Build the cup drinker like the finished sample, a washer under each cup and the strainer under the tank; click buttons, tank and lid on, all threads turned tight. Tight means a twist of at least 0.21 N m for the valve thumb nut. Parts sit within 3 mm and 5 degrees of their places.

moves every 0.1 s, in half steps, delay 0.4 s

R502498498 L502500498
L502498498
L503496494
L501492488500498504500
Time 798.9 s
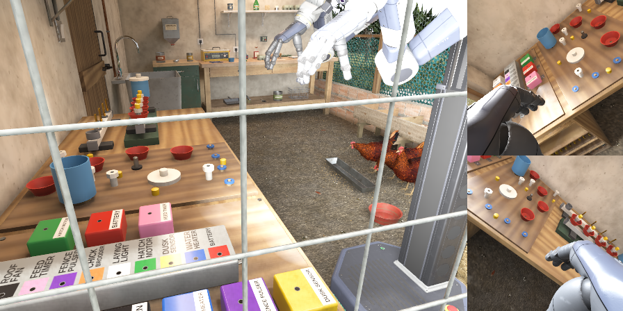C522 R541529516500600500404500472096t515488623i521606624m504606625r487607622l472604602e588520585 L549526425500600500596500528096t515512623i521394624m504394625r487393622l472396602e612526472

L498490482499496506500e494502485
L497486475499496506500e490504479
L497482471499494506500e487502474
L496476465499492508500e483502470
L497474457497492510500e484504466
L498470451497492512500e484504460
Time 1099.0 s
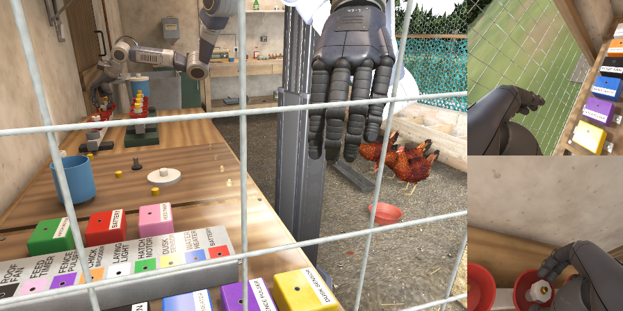C522 R358569562500600501400500505037t515521624i524573625m506573625r490540562l479540557e460530575 L527530334500600500536500593096t515512623i521394624m504394625r487393622l472396602e574532401

R502498500500410500500t500505500i500495500m500495500
R500496498498436502500t500504500i500495500m500495500
R500496500498466502500t500504500m500495500
R502496500500498502500t500503499i500499499m500499499
R504498502502528500500t500508498i499497499m500498499r500500498l501501498e527514513
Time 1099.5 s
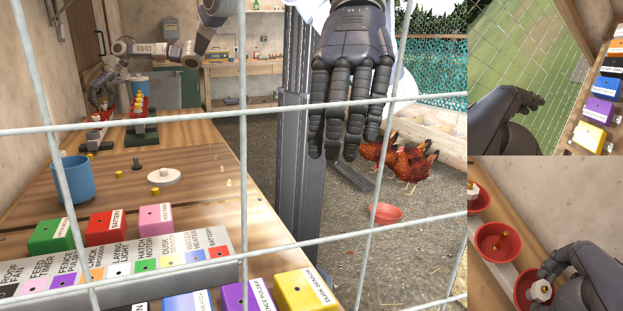C522 R358570563501600501432501427028t515525624i524568625m506569625r490540566l478539560e448519578 L527530335500600500536500593096t515512623i521394624m504394625r487393622l472396602e574532401

R504500500500564498500t500513496i499495498m500496497r500500497e555540510
R502500498500590500500t501512497m500495498r500500497l501500497e567572482
R502498500500598502500t502512497i499493498m500494498r500500497l501500498e558576464
R502496502500598502500r500500497l500500498
R500496500500596500500r500500497l500500498
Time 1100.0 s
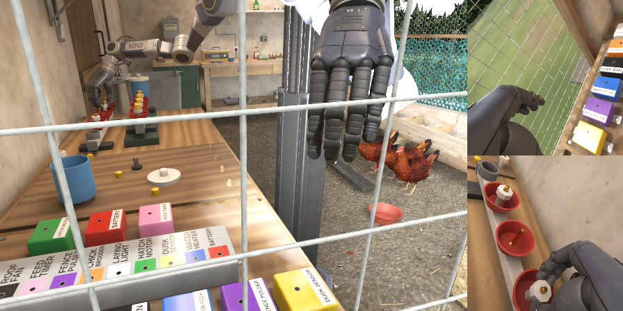C522 R358570562501600500430501428023t514527624i524566625m506566625r490540564l479540558e450520578 L527530335500600500536500593096t515512623i521394624m504394625r487393622l472396602e574532401

R502498500500598500500r500500497l500500498
R502496500500600500500
R500496502500604500500i499494499r500501497l500501498e466516444
R502498502500610500500
R502498500502616500500
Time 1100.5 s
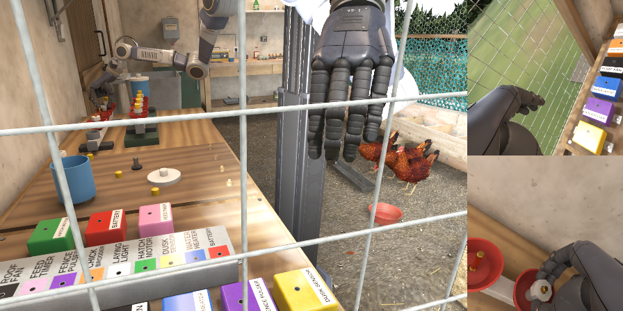C522 R358570562500600500401500512023t514528624i524565625m507565625r490540560l479540554e460535569 L527530334500600500536500593096t515512623i521394624m504394625r487393622l472396602e574532401

R502498502502618498500r500501499l500501498
R502498502500618500500e405446453
R502496502500612500500t502511498i499495499
R502496500500576500500t501505499i500498499m500498499l500500501
Rt500500499i500501500m500501500r500499500
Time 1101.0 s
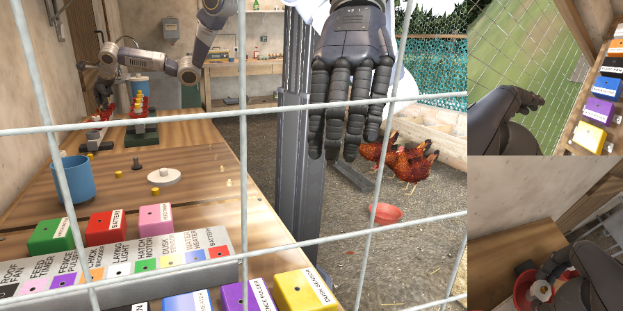C522 R358570562500600500460500592023t515527624i524565625m507565625r490541557l478541552e445534554 L527530334500600500536500593096t515512623i521394624m504394625r487393622l472396602e574532401

R502496502500470500500t500498500i500502500m500502500l500499501
R502498502500422500500t500497500i500503500m500503500
R504500502500396500500t500496500i500504500m500504500e583554552
R504500500500386500500t500495500i500506500m500505500r500499502l501499502
R502500498500384500500t500497500r500499506l501498503
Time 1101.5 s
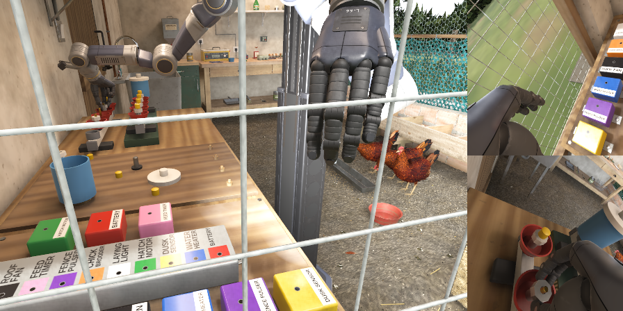C522 R358570562500600500505500600026t514525624i524566625m507567625r490541557l478541552e435526549 L526530334500600500536500593096t515512623i521394624m504394625r487393622l472396602e574532401

R502500500500388500500l501499505e568520538
R502500500500392500500
R500500502500398502500r500500502l500500502
R500500502498400502500r500500502l500500502
R502500502498402500500r500500502
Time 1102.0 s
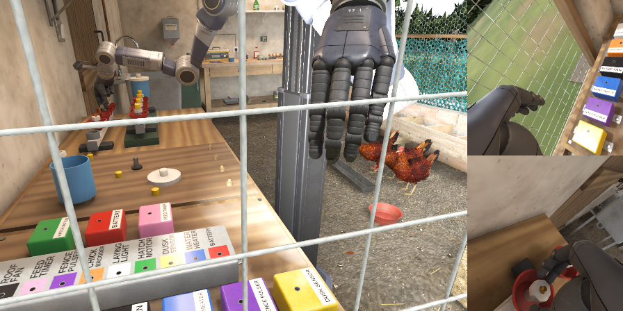C522 R358570562501600500417500555037t514521624i524573625m507572625r491540562l479539555e456537561 L527530334500600500536500593096t515512623i521394624m504394625r487393622l472396602e574532401

R502500502498402500500t501501500i500499500m500499500r500501502l500500502
R502500502498400500500t501509500i500495500m500495500
R500498502498398500500t500510500
R500496500498408502500t500504500i500495500m500495500
R500496498500438502500t500499500i500495500m500495500
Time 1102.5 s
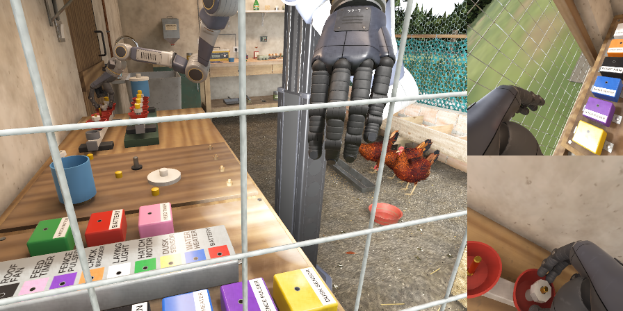C522 R359570562501600501404501473037t514520624i524573625m507573625r491540565l479539559e457532571 L527530334500600500536500593096t515512623i521394624m504394625r487393622l472396602e574532401

R502496498500470502500t500502500i500499500m500499500
R502496500500500500500t500508498i499498499m500499499r499500499l501500499e499494506
R504498502500532500500t500514496i499496498m499497498r499500497l501500497
R502500498500570500500t500514496m499496498e556562486
R502498498500596500500t501511498i499495499r500500497l501500497e563582459
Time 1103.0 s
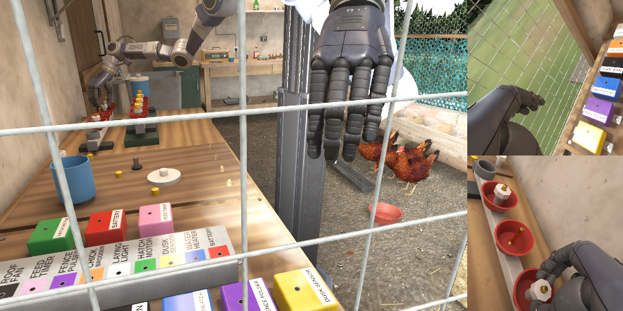C522 R358570562500600500448500414025t516525625i524566626m507566625r491541566l478539560e444520573 L526530335500600500536500593096t515512623i521394624m504394625r487393622l472396602e574532401

R502498500500604500500t502509498i499496499r500500497l501501497
R500498502500606500500t503511498i499495499m500495499
R500498500500604502500t503512497i499494499r500501497l500500498
R500498500500604502500l500500498
R500496502500606500500r500501497l500500498e480522433
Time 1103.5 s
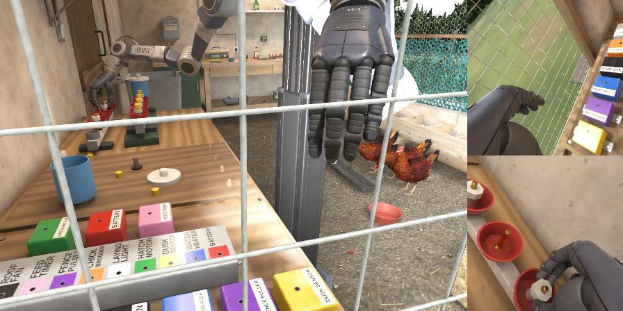C522 R359570562501600500412501453023t514529624i524566625m506566625r490540562l479539556e456534568 L527530335500600500536500593096t515512623i521394624m504394625r487393622l472396602e574532401

R500498502502610500500l500501498e460510427
R500498502502614500500
R500498502502618498500r500501498l500501499
R500498502502618498500
R502498504502616500500
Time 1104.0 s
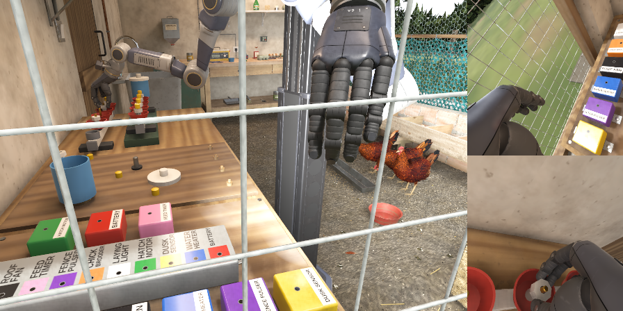C522 R358570562500600499412501548023t515528624i523566625m506566625r490541558l479540553e456541553 L527530335500600500536500593096t515512623i521394624m504394625r487393622l472396602e574532401

R502496502502598500500
R502496500500554498500
R502496502500516498500
R504496502
hold
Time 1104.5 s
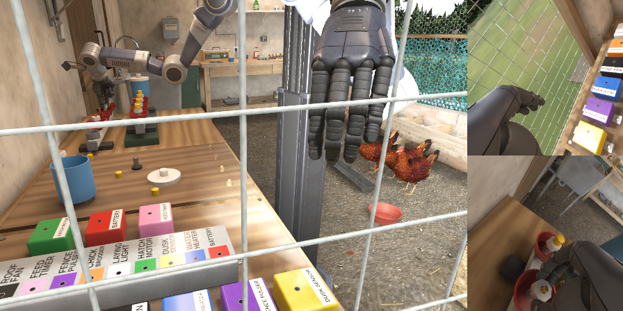C522 R358570562499600500508500600023t515528624i523566625m506565625r490542556l478541551e435529542 L527530334500600500536500593096t515512623i521394624m504394625r487393622l472396602e574532401

hold
R502498502500502500500t501508498i500497499m500497499l500501500
R502498502500494500500t500501500i500499500m500499500l500501500
R502498502500456500500t500499500i500501500m500501500l500499500e534530522
R502498502500416500500t500498500i500503500m500503500l500499500
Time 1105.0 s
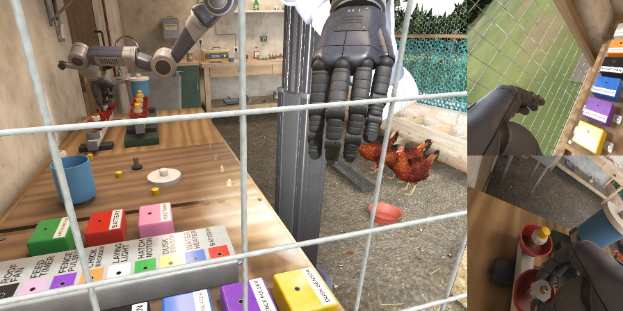C522 R358570562500600500515500599023t515528624i523566625m506565625r490542556l478541551e433527541 L527530334500600500536500593096t515512623i521394624m504394625r487393622l472396602e574532401

R504500502500392500500t500497500i500504500m500504500
R504500500500384500500t499495500i500506500m500506500r500499502l501500501
R502500500500386500500i500504500r500497503l501499503e575534535
R500500500500390500500r500499506e558518541
R500500500498392500500t500499500r500499504l501499506
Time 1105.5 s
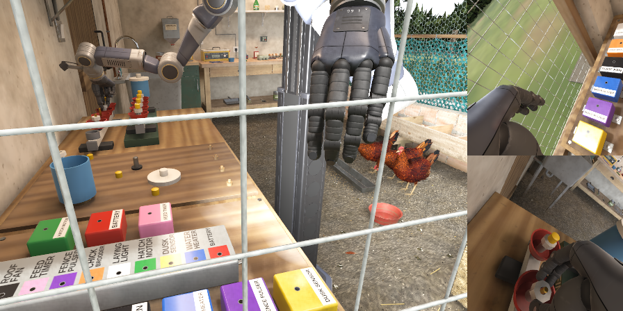C522 R358570562500600500473500596028t516525625i524568625m506568625r490542556l478541551e445536547 L527530334500600500536500593096t515512623i521394624m504394625r487393622l472396602e574532401

R502500502498396502500r500500503e521494543
R502500502498398502500r500500502
R502500502500398500500r500500502l500500502
R500500502498396500500t500506500i500496500m501496500r500500504l500500502
R500500502498392500500i500495500m501495500
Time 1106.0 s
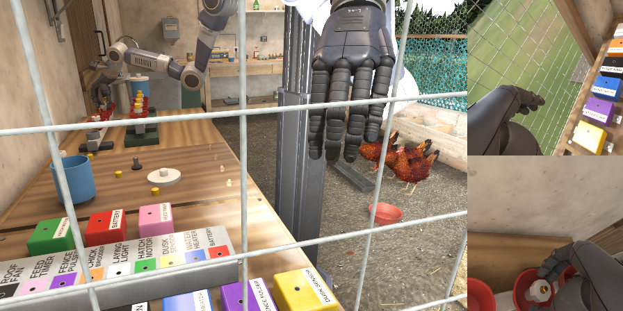C522 R358570562501600500403501524037t515520625i524573625m506573625r490540562l479539556e459540557 L527530334500600500536500593096t515512623i521394624m504394625r487393622l472396602e574532401

R500498502498392500500t500506500i500495500m500495500
R502496500498420502500t500505500i500495500m500495500
R502496500498454502500t500501500i500499500m500499500
R502496500498488500500t500506498i500498499m500499499r500500499l500500499
R502498500500518500500t500511497i499497499m500497498r500500497l500500497
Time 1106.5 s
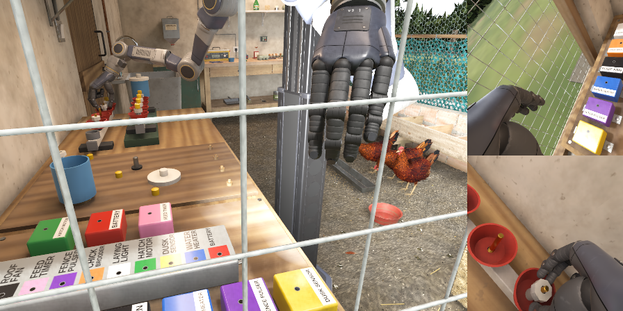C522 R358570562501600501427501432028t515525625i524569625m507569625r490540566l479539560e447527568 L527530335500600500536500593096t515512623i521394624m504394625r487393622l472396602e574532401

R504500500500558500500t500514496i499495499m500495498l501500497
R502498500500592500500t501512497i499495499r500500497
R502498500500606500500t502512497i499494499m499494499r500500497l501501498e568562472
R500498500500606500500r500500497l500500498
R500498500500604502500r500500497l500500498
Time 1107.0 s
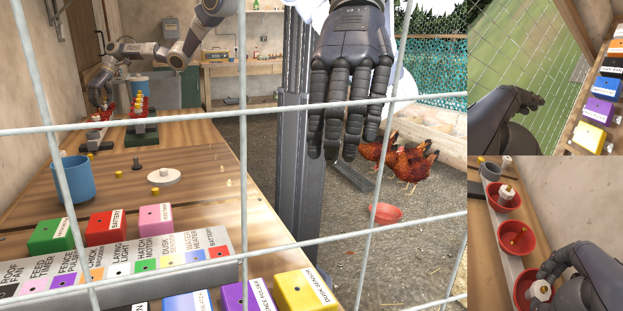C522 R358570562500600500433500425023t514528624i524566625m507566625r490540564l479539557e447527568 L527530335500600500536500593096t515512623i521394624m504394625r487393622l472396602e574532401

R500498500500604502500m500495498r500500497l500500498
R500496500500604500500e489522438
R500498502500608500500r500501498l500501498e467512420
R500498502500612500500
R502498502500616498500
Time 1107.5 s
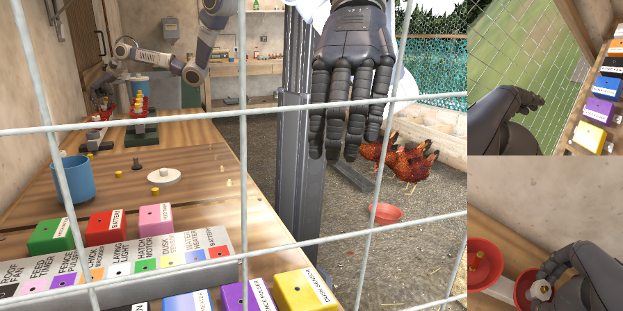C522 R358570562500600500400500505022t515528624i523566625m506565625r490540560l479540555e459540558 L527530334500600500536500593096t515512623i521394624m504394625r487393622l472396602e574532401

R502498502500618498500r499501499l500501499
R502498502500618498500
R502498502500608498500t502510498i500496499m500497499r500501499
R502496500500568500500t501503500i500499500m500499500r501500500
R502496500500518500500t500499500i500501500m500501500l500499501
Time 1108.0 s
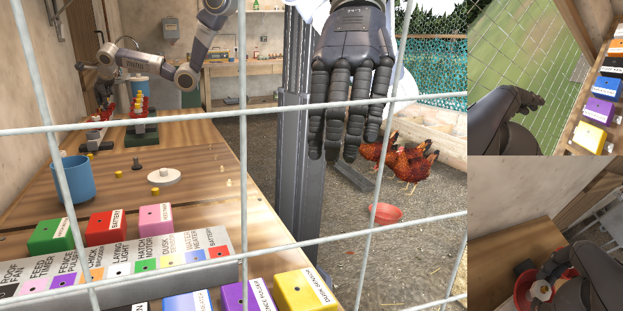C522 R358570562499600500464500593023t515528624i523565625m506565625r490541558l479541552e445537542 L527530334500600500536500593096t515512623i521394624m504394625r487393622l472396602e574532401

R502498502500460500500t500498500i500502500m500502500r500499501
R502498502500414500500t500497500i500503500m500503500
R504500500500392498500t500497500i500505500m500504500
R504500500500386498500t500495499i500505500m500504500r500500502l500500502e580550535
R502500500500386500500t500497500m500503500r499501504l500500503
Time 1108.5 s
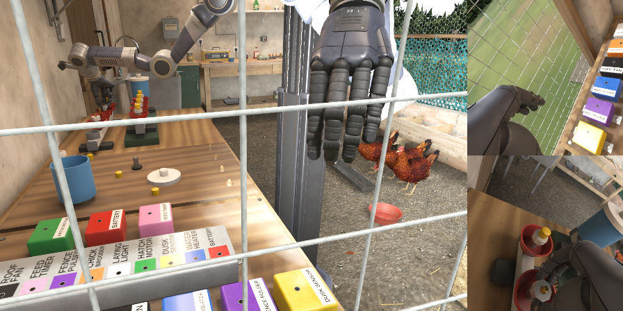C522 R358570562499600500502500600026t514525625i524566625m506567625r491541557l478541552e436531539 L527530334500600500536500593096t515512623i521394624m504394625r487393622l472396602e574532401

R500500500500388502500m500502500r499500504l500499503e554520538
R500500502500392502500r500500504l500500503
R502500502500396500500t501500500r500501503
R502500500498396500500r500500502l501500502
R502500502498394500500r500500502
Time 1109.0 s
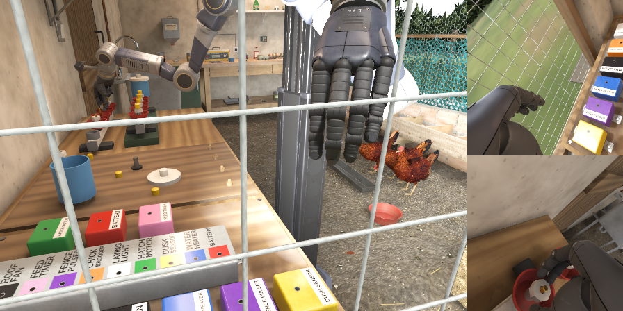C522 R358570562500600500414500551037t514521625i524572626m506572625r490541561l478540555e456542548 L527530334500600500536500593096t515512623i521394624m504394625r487393622l472396602e574532401

R502500502498392500500t500506500i500494500m500495500r500499502l501499502
R502500502498390500500
R500498502498394500500t500506500i500494500m500495500
R500496500498422500500t500505500i500495500m500495500
R502496500498458502500t500502499i500498499m500499500
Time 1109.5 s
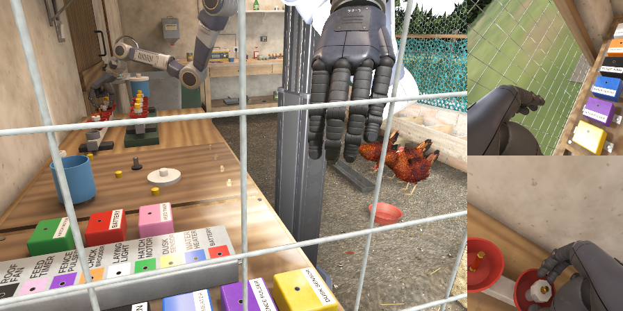C522 R358570562500600501406501465036t515521625i524572626m506572625r490541565l479540558e453536559 L527530334500600500536500593096t515512623i521394624m504394625r487393622l472396602e574532401

R504496500500492502500t500507498i499497499m500499499r500500498l500500499
R504498500500520500500t500510497i499496498m500498498r500500497l500500497
R502498500500560500500t500509498i499496499m500498499r500500497l501500497e548548489
R502498500500596500500t501509498i500495499m500496499r500500497
R502498500500608500500r500500497l501501498
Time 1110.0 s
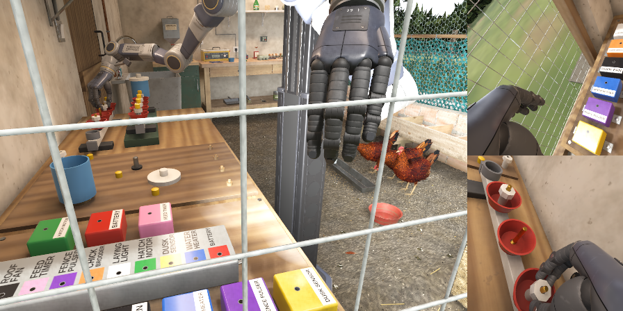C522 R358570562500600500448500414024t516527624i524566625m506566625r490540566l479539559e442525565 L526530335500600500536500593096t515512623i521394624m504394625r487393622l472396602e574532401

R500498500500608500500t501510498i499494499r500500497l500500498
R500498500500608500500t502511497i498493498m500495498r500500497l500500498
R500496500500606502500t502512497m500495498r500501497l500500498e511528439
R500496502500606502500l500501498e487518418
R500496502500608500500r500501498l500501498e467504416
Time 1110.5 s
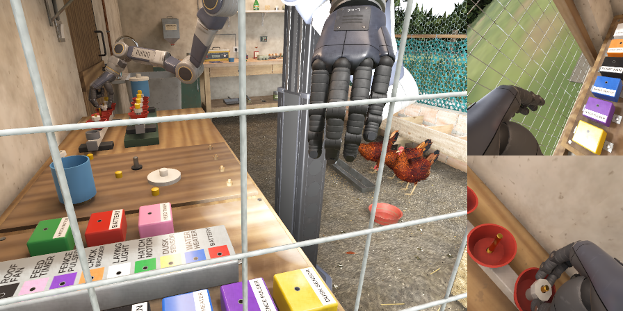C522 R358570562501600500405501469023t515528624i524566625m506566625r490540561l479540555e456539557 L527530335500600500536500593096t515512623i521394624m504394625r487393622l472396602e574532401

R502498502500612498500t502513497
R502498502500616498500
R502498502500618500500r499501499l500501499
R502498502500618500500
R502496502502602500500
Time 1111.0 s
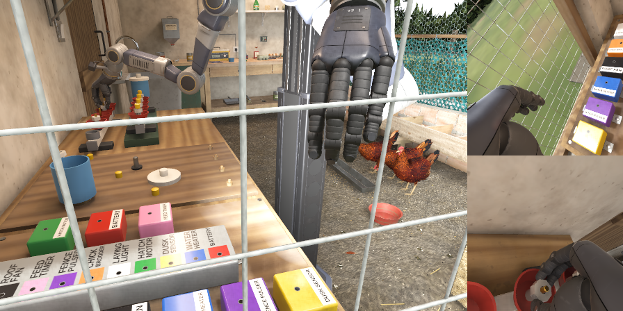C522 R358570562500600499430500572022t515528624i524565625m506565624r490541557l479541552e452542539 L527530334500600500536500593096t515512623i521394624m504394625r487393622l472396602e574532401

R502496500502556500500m500496499r500501499
R502496502500516500500
hold
R504496502500500500500
Rt502508498i500496499m500497499
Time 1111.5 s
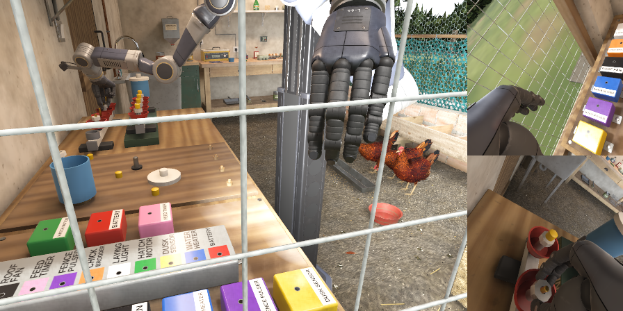C522 R358570562500600501512500599022t515528624i524565625m506565624r490542556l478542551e433529532 L527530334500600500536500593096t515512623i521394624m504394625r487393622l472396602e574532401

R502496502500502500500t500502500i500499500m500499500
R502496502500488500500t499499500i500501500m500501500
R502498502500448500500t500498500i499503500m500503500
R502500500500410500500t500497500i500504500m500504500
R504500500498390500500t500495500i500506500m500506500r500500501l500500501
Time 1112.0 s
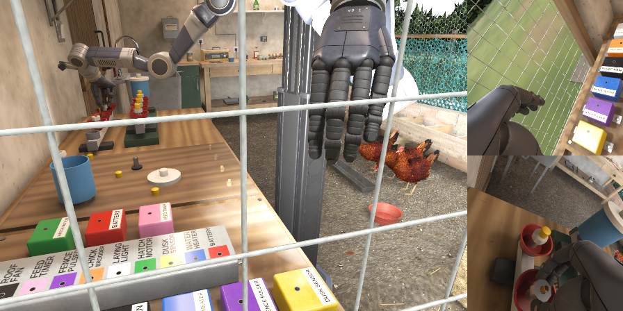C522 R358570562500600500515500599023t515527625i524565625m506566625r490543556l478542551e433528532 L527530334500600500536500593096t515512623i521394624m504394625r487393622l472396602e574532401

R504500500500384500500m500504500r500500503l500499504
R502500500500386500500r500499503l500499503
R500500500500390500500m500501500r500498507l501498505e544516541
R500500502500394502500l500500503
R502502502498396502500r500500504l500500503
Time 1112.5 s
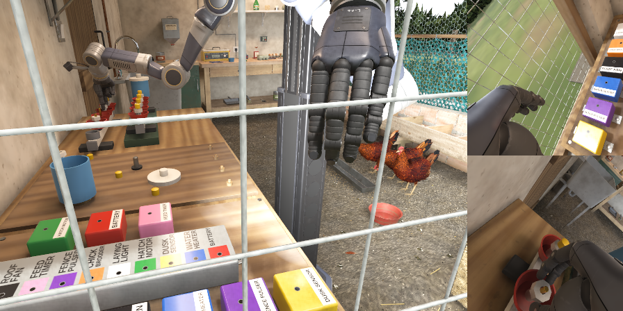C522 R358570562500600500449501586034t515522625i524571625m506571625r490542557l478542552e450541537 L527530334500600500536500593096t515512623i521394624m504394625r487393622l472396602e574532401

R502502502498396500500r500500502
R500498502500394500500r500500502
R500498500498392500500t500507499i500496500m500494500l501499502
R500500502498390500500m500491500
R502498502498400500500t500506500i500496500m500496500
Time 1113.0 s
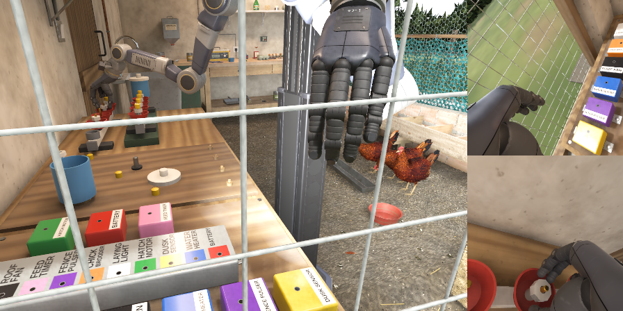C522 R359570562501600501400501501037t515520625i524572625m506573625r490541564l478540557e455542547 L527530334500600500536500593096t515512623i521394624m504394625r487393622l472396602e574532401

R502496500498430502500t500504500i500496500m500496500
R502498500498464502500t500498500i500496500m501500500
R504498500500496500500t500501500i500501500
R504498500500528500500t500507498i500499499m500498499r500500499l500500499
R502500500500570500500t501512497i499496499m499495498r500500497l500500497
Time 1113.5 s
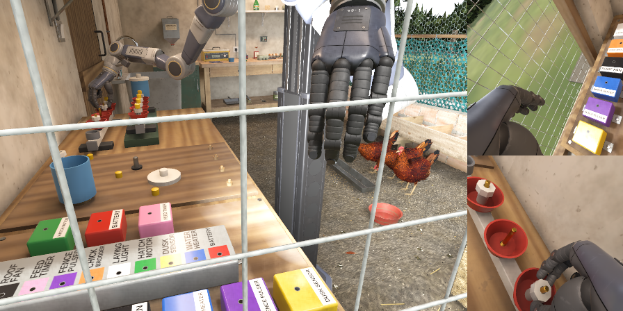C522 R358570562500600501441501419026t515526624i524568625m506566625r490540566l479539559e440527560 L527530335500600500536500593096t515512623i521394624m504394625r487393622l472396602e574532401

R502500500500600500500t501507499i500497500m499496499l501500497
R502498498500610500500t502507499i499497500r500500497
R500498498500612500500t502509498i499496499m500496499r500500497l501501498
R500498498500616502500t502510498i499495499m500495498l501501498e526534416
R500498500500618502500t502512497m500494498r500500497l500500498e500520393
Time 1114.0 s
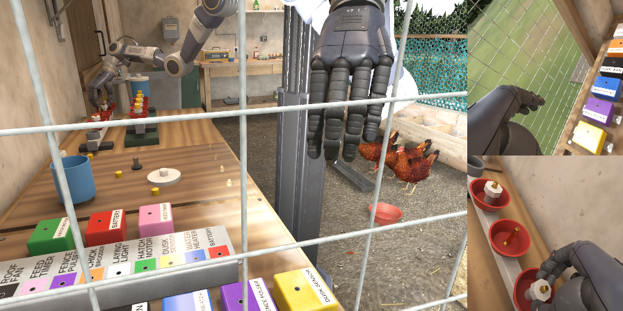C522 R358571562500600500422500437023t514528624i524566625m506566625r490540564l478539558e449536554 L527530335500600500536500593096t515512623i521394624m504394625r487393622l472396602e574532401

R500498502500616500500l500500498e478500393
R502498500500614500500t503513497i499494498m500493498r500501497l500500498e464482411
R502500500502614498500l500501498
R500500500502612498500
R500498502500612498500r500501498l500501499
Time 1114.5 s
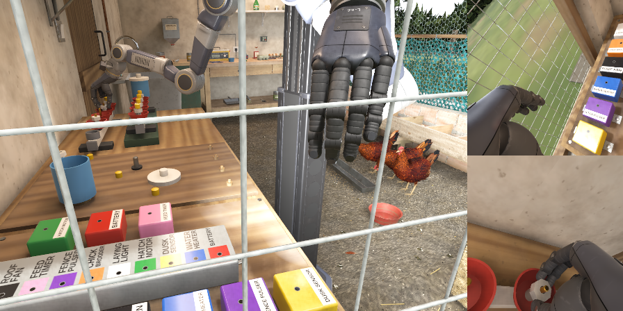C522 R358570562500600499408500539023t514528624i523566625m506565625r490540560l479540554e453543532 L527530334500600500536500593096t515512623i521394624m504394625r487393622l472396602e574532401

R500498502500612498500
R500496500502580498500
R502496500502534500500t502514496r499501499l500501499
hold
hold
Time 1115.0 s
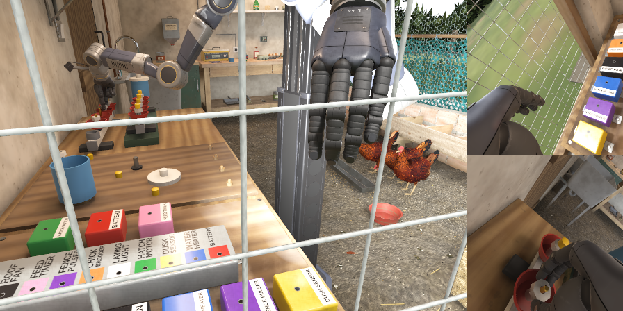C522 R358570562499600499489501599022t515527624i523565625m506564625r490542557l478541552e436530521 L527530334500600500536500593096t515512623i521394624m504394625r487393622l472396602e574532401

Rt502512497m500495498
Rt501505499i500498500m500498499
R500498502500486498500t500499500i500501500m500501500
R500498502500466500500t500498500i500502500m500502500
R502498500498438500500t500498500i500503500m500503500
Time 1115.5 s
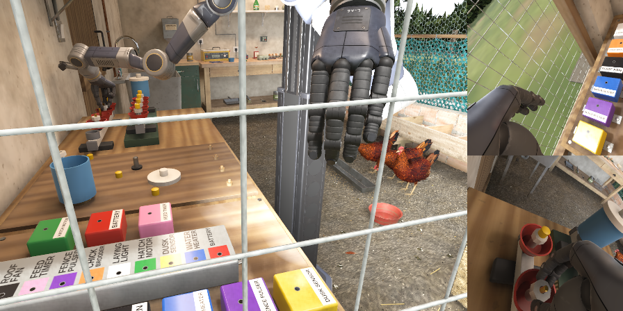C522 R358570562499600500515500599022t515528624i523566625m506565625r490543556l478542551e433527521 L527530334500600500536500593096t515512623i521394624m504394625r487393622l472396602e574532401

R502500500500414500500t500497500i500504500m500504500
R502500500500404500500t500495500i500505500m500506500r500499502l501498502
R504500502500402500500t500496500i500503500r500498506l500499503
R502500502500400500500i500502500r500500505l501498506
R502502502500400500500r500499503l500499503
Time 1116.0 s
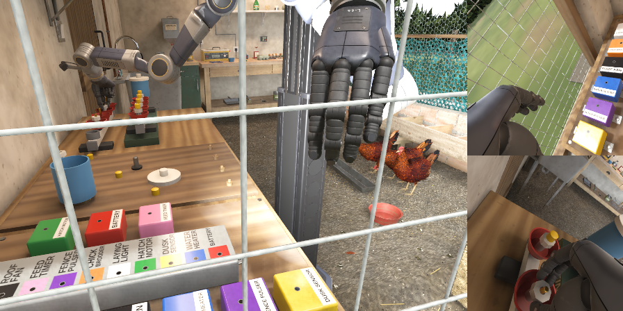C522 R358570562500600500480500598028t515525625i524568625m506568625r490543556l478542551e442536522 L527530334500600500536500593096t515512623i521394624m504394625r487393622l472396602e574532401

R502500502500402500500r500500502
R502500502500402500500r500500502l500500502
R502500502500400500500r500501503
R502502502498400500500r500500502
R500500502498400500500r500500502l501500502
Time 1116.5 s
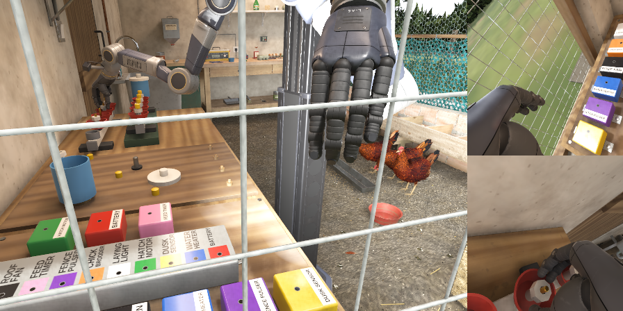C522 R358570562501600500409500542037t515520625i524572625m506573626r490541561l478540556e452543529 L527530334500600500536500593096t515512623i521394624m504394625r487393622l472396602e574532401

R502500502498404500500t500505500i500497500m500495500r500499502l501499502
R502498502500426500500t500513500i500489500m500487500
R502498500500452500500i500489500m500487500
R504498500500470500500i500489500m500494500
R504498500498480500500t501510497i499497499m500496498
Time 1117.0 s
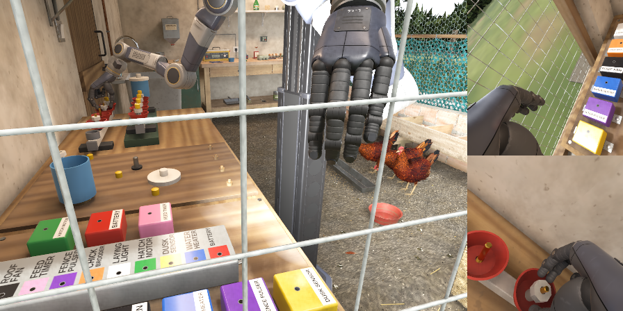C522 R358570562500600500416500445036t515521625i524572625m506572626r490541565l479539559e443535543 L527530334500600500536500593096t515512623i521394624m504394625r487393622l472396602e574532401

R504500500t502525491i498490496m499489494r500500497l500501498
R504500500500504500500t505539482i497483493m499482490l501500497
R502500500500544500500t505541480i497480492m499480489r500500497l501500497
R502498498500584500500t505541480i497479492m499478489r500500497l501500497
R502498498500600500500r500500497
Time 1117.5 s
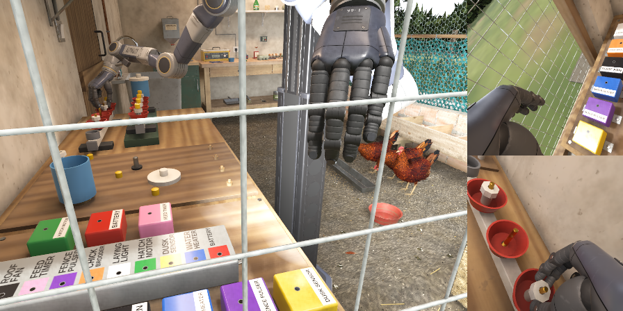C522 R358570562500600500435500424023t515527625i524565626m506564626r490540566l479539560e438530548 L527530334500600500536500593096t515512623i521394624m504394625r487393622l472396602e574532401

R502498500500604500500r500500497l500500498
R500498500500604500500m503480490r500501497l500500498
R500498500502598502500i495478491l500501498
R500496500502568502500r500501497l500501498
R500498500500536502500
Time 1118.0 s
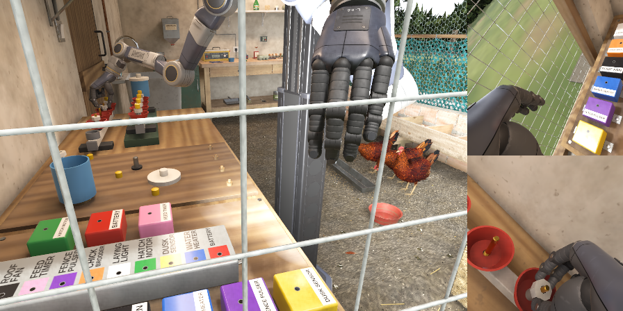C522 R359570562501600500403501475018t513530624i525565625m502562625r490540561l479539555e449541536 L527530334500600500536500593096t515512623i521394624m504394625r487393622l472396602e574532401

R500498500500522500500t512539481r500501498l500501499
R502496502500518500500t514540481l500501499
R502496502500516500500
R500498500500518500500t515540480m498478489r499501499l500501499
R500498500500518500500
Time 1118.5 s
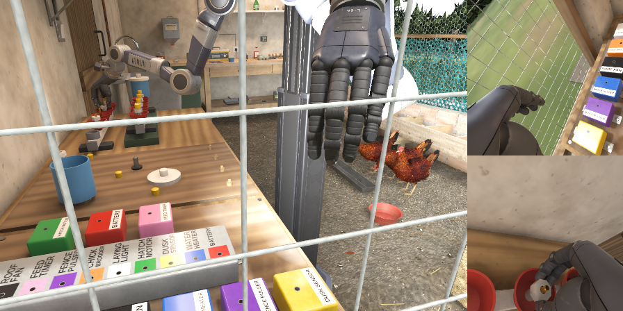C522 R358571562499600500408499539019t508530624i524564625m507564625r490542557l478540552e453543529 L527530334500600500536500593096t515512623i521394624m504394625r487393622l472396602e574532401

R502496502500518500500
R500496502500518500500m504482491
R498496500500518500500t513540480i496476491m505485493
R498496500500518500500
R498498500500516500500
